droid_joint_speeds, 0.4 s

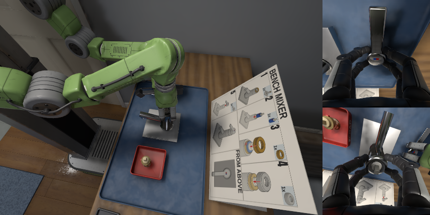R joints -20 21 25 64 126 140 40, 556 -22 967, 1 0 -100, -28 96 0, 31, tips 18 -23 146, 18 24 146, -18 25 146, -18 -25 146. L joints -10 9 4 88 143 109 64, 525 131 847, 19 0 -98, 1 100 0, 26, tips 19 21 147, 18 -21 147, -18 -23 147, -18 22 147. Torso joints 810. Base. Camera 607 -305 1463, -13 51 -85, 98 18 -4

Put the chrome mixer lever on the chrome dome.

[0.00, -0.01, 0.03, 0.00, -0.03, 0.05, -0.03, 0.87, 0.000, 0.000, 0.000, 0.000, 0.000, 0.000, 0.000, 0.000, 0.000, 0.000, 0.000, 0.000, 0.00, 0.00, 0.00, 0.00, 0.00, 0.00, 0.00, 0.95, 0.000, -0.037, -0.016, 0.000, 0.051, -0.023, 0.000, 0.051, -0.023, 0.000, -0.053, -0.022, -0.001, 0.000, 0.000, 0.000]
